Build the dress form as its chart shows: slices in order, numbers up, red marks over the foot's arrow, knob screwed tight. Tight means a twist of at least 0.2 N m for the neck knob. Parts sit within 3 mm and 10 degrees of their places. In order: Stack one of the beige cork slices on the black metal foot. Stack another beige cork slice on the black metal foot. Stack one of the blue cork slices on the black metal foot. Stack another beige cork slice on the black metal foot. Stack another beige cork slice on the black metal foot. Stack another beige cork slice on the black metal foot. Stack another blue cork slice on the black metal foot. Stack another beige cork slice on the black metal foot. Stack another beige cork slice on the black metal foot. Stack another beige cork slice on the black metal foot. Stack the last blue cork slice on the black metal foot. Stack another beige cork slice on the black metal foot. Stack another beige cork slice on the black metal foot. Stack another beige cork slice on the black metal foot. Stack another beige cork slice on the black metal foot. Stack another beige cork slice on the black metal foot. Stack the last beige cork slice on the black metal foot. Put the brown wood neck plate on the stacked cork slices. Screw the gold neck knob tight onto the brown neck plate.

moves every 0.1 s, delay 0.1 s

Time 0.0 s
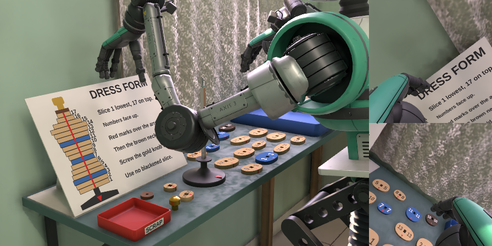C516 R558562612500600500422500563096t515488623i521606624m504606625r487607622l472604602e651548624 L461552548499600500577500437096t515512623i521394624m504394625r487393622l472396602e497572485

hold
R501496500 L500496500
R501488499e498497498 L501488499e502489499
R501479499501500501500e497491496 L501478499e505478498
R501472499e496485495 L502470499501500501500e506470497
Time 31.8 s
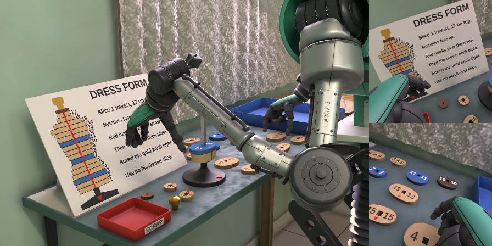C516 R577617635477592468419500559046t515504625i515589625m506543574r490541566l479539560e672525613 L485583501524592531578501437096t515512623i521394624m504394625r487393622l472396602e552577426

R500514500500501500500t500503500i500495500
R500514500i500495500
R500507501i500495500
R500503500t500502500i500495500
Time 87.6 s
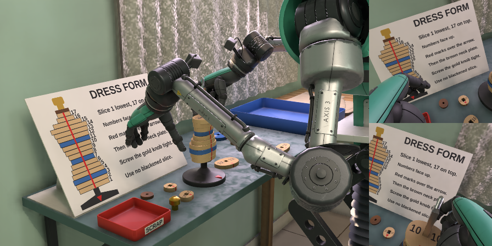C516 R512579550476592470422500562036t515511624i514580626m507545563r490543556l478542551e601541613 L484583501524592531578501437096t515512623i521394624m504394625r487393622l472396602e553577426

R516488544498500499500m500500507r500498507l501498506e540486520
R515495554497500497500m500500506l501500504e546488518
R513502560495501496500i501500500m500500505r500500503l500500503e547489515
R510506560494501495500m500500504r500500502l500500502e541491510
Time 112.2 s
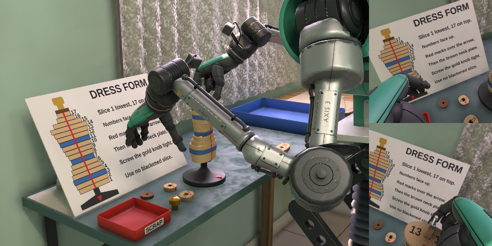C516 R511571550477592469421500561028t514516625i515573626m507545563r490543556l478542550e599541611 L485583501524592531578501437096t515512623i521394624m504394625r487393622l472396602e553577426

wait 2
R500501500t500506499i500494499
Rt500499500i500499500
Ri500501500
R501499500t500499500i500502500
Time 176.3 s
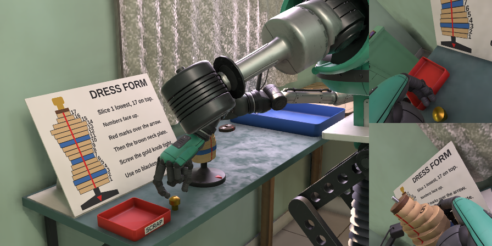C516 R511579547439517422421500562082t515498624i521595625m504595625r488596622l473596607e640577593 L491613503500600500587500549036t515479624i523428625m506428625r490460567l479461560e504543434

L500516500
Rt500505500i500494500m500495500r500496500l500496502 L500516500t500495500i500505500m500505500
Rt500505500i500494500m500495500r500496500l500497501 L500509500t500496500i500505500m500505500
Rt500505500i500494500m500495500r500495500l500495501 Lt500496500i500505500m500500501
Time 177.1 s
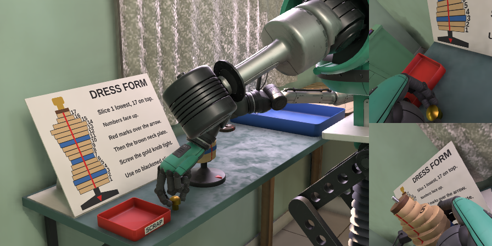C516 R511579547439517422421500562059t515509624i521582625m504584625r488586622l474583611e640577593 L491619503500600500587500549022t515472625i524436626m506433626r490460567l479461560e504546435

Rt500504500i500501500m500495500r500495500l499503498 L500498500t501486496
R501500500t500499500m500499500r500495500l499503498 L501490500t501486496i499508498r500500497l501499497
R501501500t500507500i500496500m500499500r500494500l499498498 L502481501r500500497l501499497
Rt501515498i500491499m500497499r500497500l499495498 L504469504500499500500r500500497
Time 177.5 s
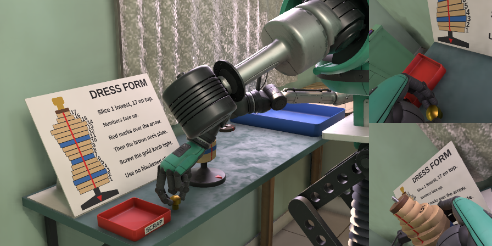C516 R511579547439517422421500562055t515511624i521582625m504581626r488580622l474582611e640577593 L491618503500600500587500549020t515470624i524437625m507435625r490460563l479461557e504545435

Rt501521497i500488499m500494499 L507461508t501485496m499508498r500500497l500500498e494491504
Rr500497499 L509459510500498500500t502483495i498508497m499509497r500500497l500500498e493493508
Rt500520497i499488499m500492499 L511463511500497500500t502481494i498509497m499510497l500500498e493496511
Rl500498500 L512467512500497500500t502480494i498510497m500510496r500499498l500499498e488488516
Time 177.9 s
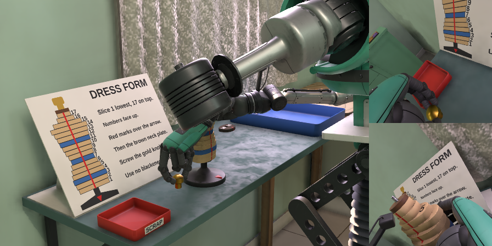C516 R511579547439517422421500562051t516514624i521580625m504581625r488580622l473578609e640577593 L493604505500600500586500551019t515471624i524437625m506435626r490460559l479460553e502542435

L512469513500497500500e481471522
L511469512500496500500r499499498e479459526
L512469512500496499500e482456526
L514464514500495499500r500499499l500499499e485453529
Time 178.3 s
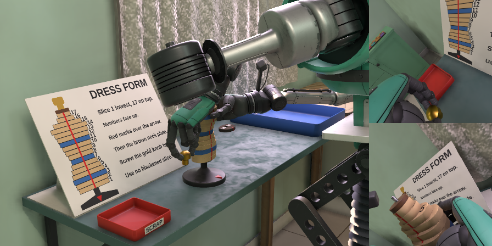C516 R511579547439517422421499562051t515514624i521579625m503580625r488579621l473578609e640577593 L498591510499600501584500555019t515470624i523437625m506435625r490459557l479459552e496533443

L517458517499494499500e488449534
L519452519499493500500e493447537
L519451520499493499500r499498499e499448535
Re500500500 L519451520500494499500e504450531
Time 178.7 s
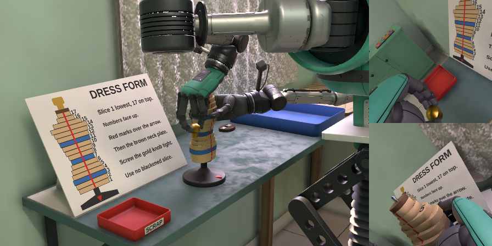C516 R511579547439517422421500562051t515514624i521579625m503580625r488579621l473578609e640577593 L505573517499600501579501562019t515470624i523437625m506435625r490458556l478458551e492509459

L518451521500494499500e509451529
L517452523500494499500e513453528
L517453526500495499500e519450528
L515462533500497499500e524451532
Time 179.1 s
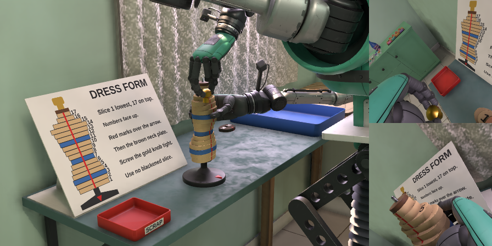C516 R511579547439517422421500562051t515514624i521579625m503580625r488579621l473578609e640577593 L511556524499600501574500567019t515470624i523437625m506435625r490457556l478458551e495494468

L512473540e528455536
L507488539e526468535
L503498531500500500500e522479528
L501502519e513489517
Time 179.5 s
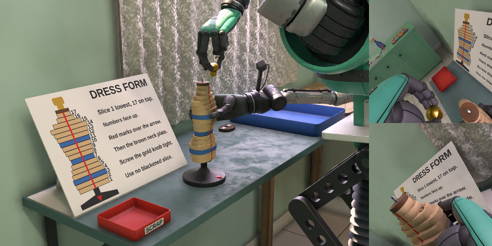C516 R511579547439517422421499562051t515514624i521579625m503580626r488579621l473578609e640577593 L516545539500600500572500570019t515470624i523437625m506435625r490457556l478458551e505477481

Le506495507
Rt499520496m501493498l501498500
hold
hold
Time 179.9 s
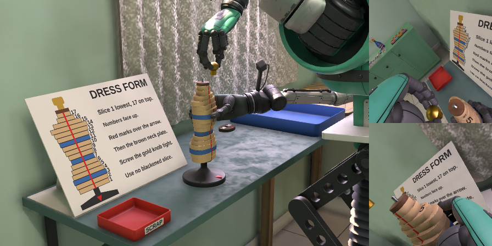C516 R511579547439517422421500562051t515514624i521579625m503580625r488579621l473578609e640577593 L516545543500600500572500570019t515470624i523437625m506435625r490457556l478458551e508474486

L492499506499500499500e504497504
L485498512498500498500e508494508
L483499514498500499500e509493509
L487501510e507496508
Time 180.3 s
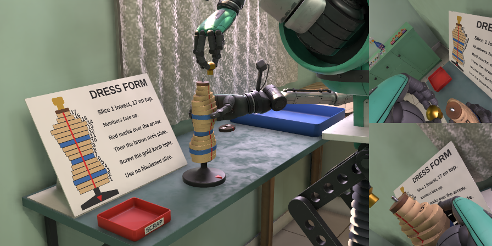C516 R511579547439517422421500562051t515514624i521579625m504580625r488579621l473578609e640577593 L513545545501600499572500570019t515470624i523437625m506435625r490457556l478458551e510473487

L493503505e505496505
L498504502e505496503
L501504500e504497502
L501504500
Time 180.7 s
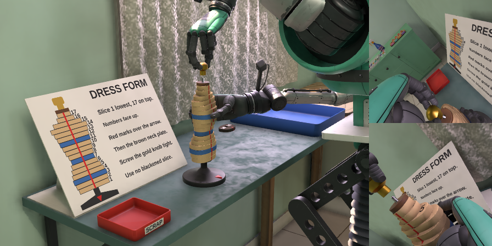C516 R511579547439517422421500562051t515514624i521579625m504580625r488579621l473578609e640577593 L510546548501600498572500570019t515470624i523437625m506435625r490457556l478458551e512471489

L500504500
L500506500
hold
hold
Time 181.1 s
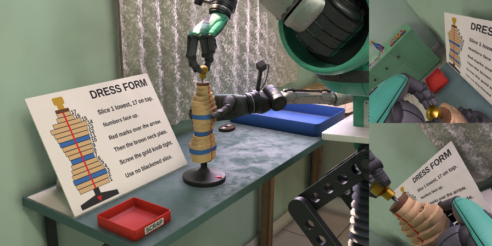C516 R511579547439517422421500562051t515514624i521579625m504580625r488579621l473578609e640577593 L510548548501600498572500570019t515470624i523437625m506435625r490457556l478458551e512472490

hold
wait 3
L501499500
hold
hold
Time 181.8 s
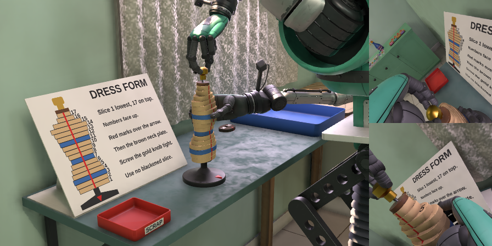C516 R511579547439517422421500562051t515514624i521579625m504580625r488579621l473578609e640577593 L510549548501600498572500570019t515470624i523437625m506435625r490457556l478458551e512472490

L501501500t501479493
L501502499
L501503499
L501503500500502500500
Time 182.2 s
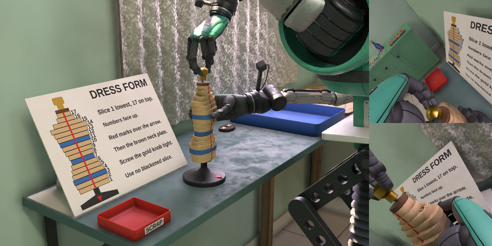C516 R511579547439517422421500562051t515514624i521579625m504580625r488579621l473578609e640577593 L510549548501600498572500570019t515470624i523437625m506435626r490457556l478458551e512472490

L501502501500515500500
L502501501500530500500
L503500501500546500500e494494473
L504500501500555500500
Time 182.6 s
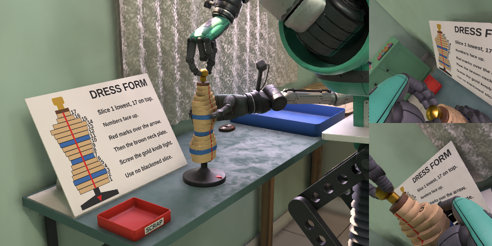C516 R511579547439517422421500562051t515514624i521579625m504580625r488579621l473578609e640577593 L510550548500600498587501548019t515470624i523437625m506435625r490457556l478458551e511472488

L504500500501560500500e488500453
L504500500501561500500e485508445
L504500499501561500500e485516440
L503501499500561500500e485526438
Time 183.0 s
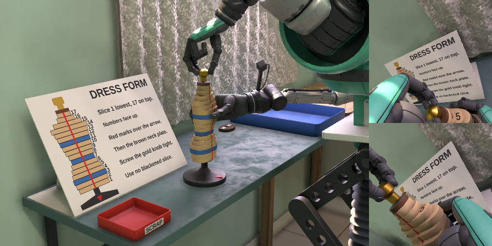C516 R511579547439517422421500562051t515514624i521579625m504580625r488579621l473578609e640577593 L511550548498600498592501460019t514470624i523437626m506435626r490457556l478458551e505474465

L503500499500559500500t503480493m499512495
L503500498501557500500e492533448
Rt500521497m501493499l499498501 L502500498501553500500
L501500499501550500500
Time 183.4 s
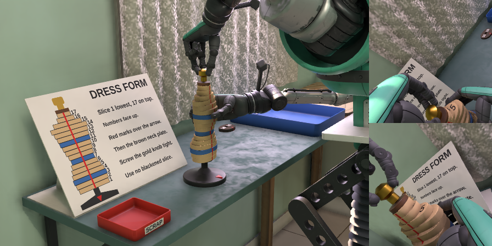C516 R511579547439517422421500562051t515513624i521579625m504579625r488579621l473577609e640577593 L512550548497600499545500411019t514469624i523437626m505435625r490457556l478458551e502483448

L501500499501547499500e491537482
Rl501500500 L500500499501546499500e488542492
L499500498500546500500e487541501
L499500498500550500500e486537514
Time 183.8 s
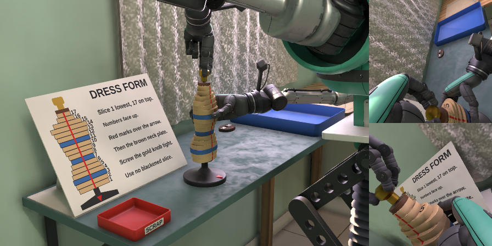C516 R511579547439517423421500562051t515513624i521579625m504579625r488579621l473578610e640577593 L512550548497600501482500402019t514470624i523438625m505435625r490457556l478458551e499496440

L499500498500556500500
L499500499500560500500
L499500499500561500500
L499500499500561500500e493503551
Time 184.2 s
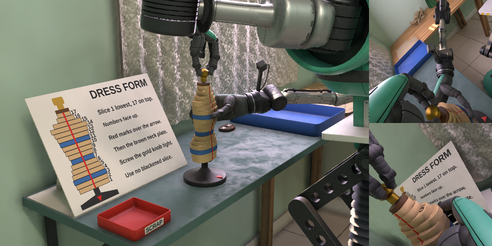C516 R511579547439517423421500562051t515513624i521579625m504579625r488579621l473578610e640577593 L511550547498600503419500442019t514470624i523438625m505435625r490457556l478458551e493507449

L500500499500561500500
Ri499489498l499500500 L500500500500555500500e501495549
L501500500499546500500
L501500499499530501500m501509496
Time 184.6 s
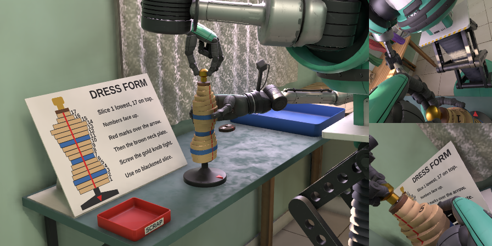C516 R511579547439517422421500562051t515513624i521578625m504579625r488578621l473578610e640577592 L511550547501600504401501516019t515471624i523438625m505436625r490457556l478458551e492508469

L501500499500514501500
L501500498500504501500
hold
hold
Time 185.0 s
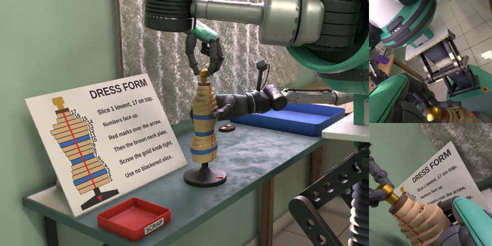C516 R511579547439517422421500562051t515512624i521578625m504579625r488578621l473578610e640577592 L511550547502600503407501536019t515471624i523438625m506436625r490457556l478458551e492508476

hold
L500501499500498501500t501486496i499506498m500506498
L500500499500497501500t500497499i500501499m500501499
L500500499500494501500t500501500i500499500m500499500e499497495
Re498500504 L501500499499491501500t500501500i500498500m500498500
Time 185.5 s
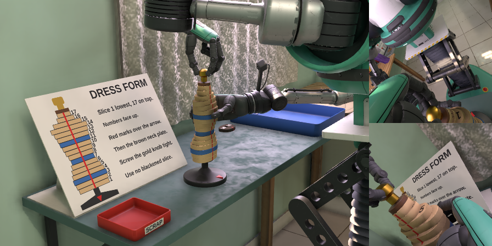C516 R511579547439517422421500562051t515512624i521578625m504579625r488578621l473578610e640577592 L511550547502600503406500534020t515472624i523439625m506436625r490457556l478458551e492508476

L501500500498482501500t501500500i500497500m500498500
L500498502498474501500t501501500i500497500m500497500
L500500502498470501500t501504499i500492500m500494500r500501502l500501501
L500499501499472500500r501504503l501503503
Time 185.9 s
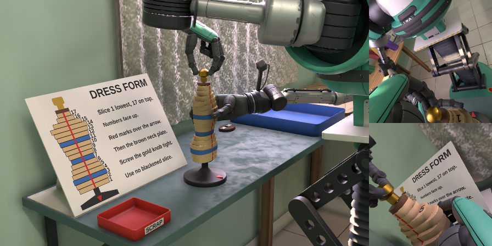C516 R511579547439517422421500562051t515513624i521578625m504579625r488578621l473578610e640577593 L511550547500600501401500513025t515475625i523436625m506434625r490457556l478458551e492507472

L500499500500482500500t500502500r500501505l500501504
Lr500501503l500501503
Lr500499505l500501506
L500500500500500500500
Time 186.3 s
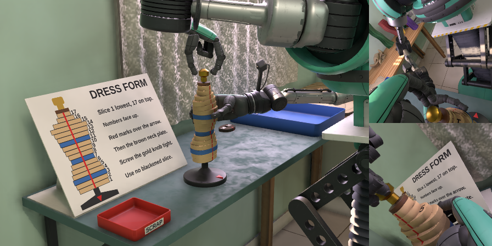C516 R511579547439517422421500562051t515513624i521578625m504579625r488578621l473578610e640577593 L511550547500600500401500486035t515478624i523429625m506429625r490459560l478460554e492507466

L500500500r500499503l501500504
L500500501500493500500r500500502e501495492
L499500502500480500500
L499500501500467500500r500501501
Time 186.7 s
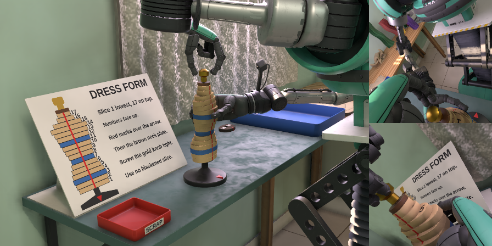C516 R511579547439517422421500562051t515513624i521578625m504579625r488578621l473578610e640576593 L511550548500600500401500483034t515478624i523429625m506429625r490458564l479461559e492507465

L500501500500456500500r500501501
L500500500501450500500e506495457
L500499500501448500500
L501499500501449500500
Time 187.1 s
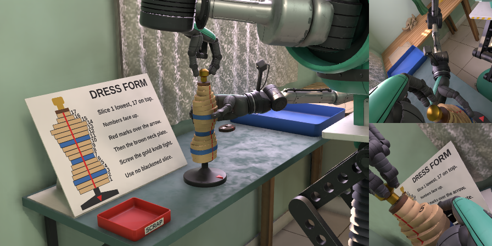C516 R511579547439517422421500562051t515513624i521578625m504579625r488578621l473578610e640576593 L511551548499600499425499434034t515478624i523429625m506429625r490460566l479461560e493506452

L501499501501450500500e510488475
L501499501501450500500
L501499501501450500500
L501499500500453500500
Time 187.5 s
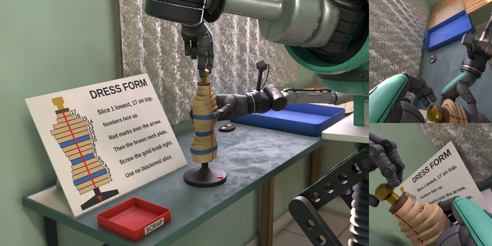C516 R511579547439517422421500562051t515513624i521578625m504579625r488578621l473578610e640576593 L511551548500600500485500401034t515478624i523429625m506429625r490460566l479461560e497501441

L500499501500460500500
L499499501500470500500
L499500501500483501500e500490509
hold
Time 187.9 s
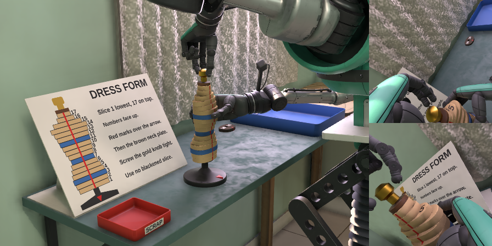C516 R511579547439517422421500562051t515513624i521578625m504579625r488578621l473578610e640576593 L511550548500600501542501409034t515478624i523429625m506429625r490460566l479461560e497496444

hold
hold
L500500499500488500500
L501501498500473499500
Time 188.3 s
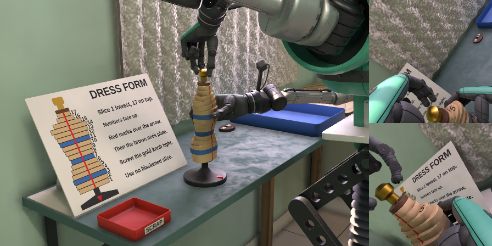C516 R511579547439517422421500562051t515513624i521578625m504579625r488578621l473578610e640577593 L511551548499600501544501410034t515478624i523429625m506429625r490460566l479461560e497496444

L501501499500460499500
L500500500499453500500e500477544
L499500500499449500500
L499499500499448500500e507478555
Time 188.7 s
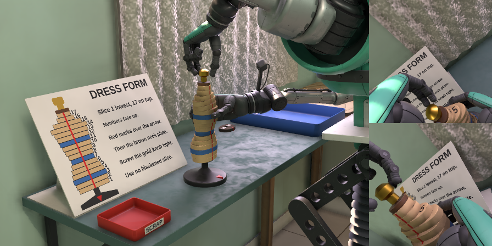C516 R511579547439517423421500562051t515513624i521578625m504579625r488578621l473578610e640577593 L511551548500600501581500441034t515478624i523429625m506429625r490460566l479461560e497490455

L500500500499447500500
L500499500499447500500
L500501500499448500500e517483546
L500500499499449500500e525473540
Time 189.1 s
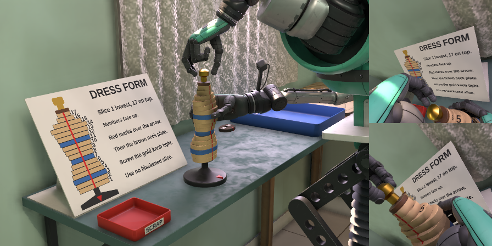C516 R511579547439517422421500562051t515513624i521578625m504579625r488578621l473578610e640576593 L511551548500600501600500509034t515478624i523429625m506429625r490460566l479461560e499484475

L500499499499456500500e528471532
L500499500499465500500
L499500500499480499500
L499500500499492499500
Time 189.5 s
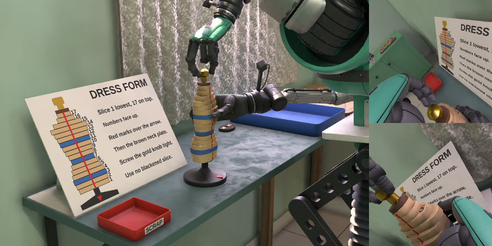C516 R511579547439517422421500562051t515513624i521578625m504579625r488578621l473578610e640577593 L511550548499600501576500564034t515478624i523429625m506429625r490460566l479461560e508475488

L500500500500499500500
hold
hold
L500500500500499500500t500495500i500504500m500505500e505494501
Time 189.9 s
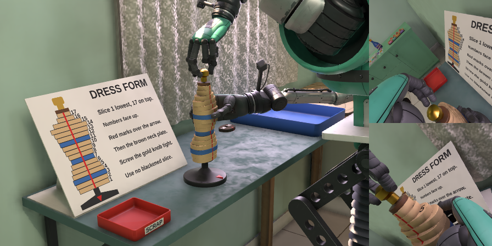C516 R511579547439517423421500562051t515513624i521578625m504579625r488578621l473578610e640576593 L511551548499600500572500570034t515478624i523429625m506429625r490460566l479461560e508476489

L501500501e507492502
L501499501t500495500i500504500e508491502
L500499500500501500500t500496500i500504500m500505500e506493500
Lt500496500i500504500e504495500
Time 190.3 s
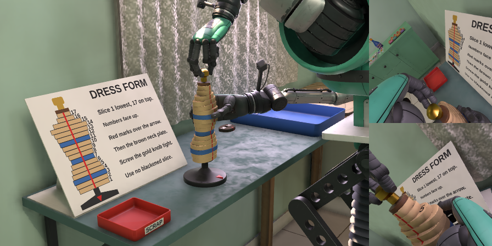C516 R511579547439517422421500562051t515513624i521578625m504579625r488578621l473578610e640577593 L511551548499600500571500571026t515473624i523432625m506433625r490460566l479461560e510474490

L500500500t499496500i500504500m500505500
Lt500497499i500501500m500501499
L500500500500503500500t501489497i499504499m500505498r500500498l500500498
L501500500500515500500t502481494i499508497m500508496r500500497
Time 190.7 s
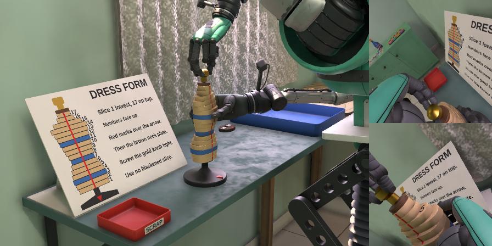C516 R511579547439517422421500562051t515513624i521578625m504579625r488578621l473578610e640576593 L511550548499600500571500570022t515472625i524435626m506436626r490460566l479461560e511472490

L501500501500531500500t501482494l501500497
L501500500500546500500i499510498m500509497r500500497
L501500500501555500500i499510498r500500497l501499497
L501499500501559500500t501482494i498511497m500511496
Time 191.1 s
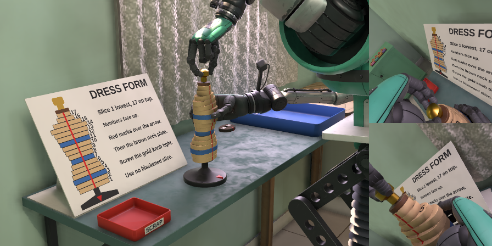C516 R511579547439517422421500562051t515513624i521578625m504579625r488578621l473578610e640577593 L511551548499600500592501539019t516469624i524434625m506436625r490460563l479461557e510472484

L501500500501560500500t501481494r500500497l500500498
L501500500500560500500l500500498e485520439
L502500499500560500500t502481494r500499497l500500498
L502500499501559500500e492531442
